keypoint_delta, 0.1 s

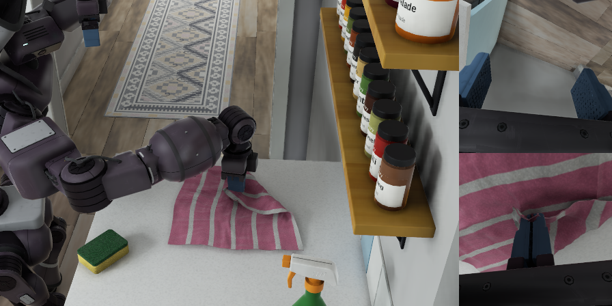R 25 943 1152, 2 100 0, 22 0 98, 1. L -359 721 1512, 0 100 0, -20 0 98, 94. Camera 990, 0 59 81, 100 -1 0

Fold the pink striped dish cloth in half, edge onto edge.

R501495505498500496500500505 L500500500
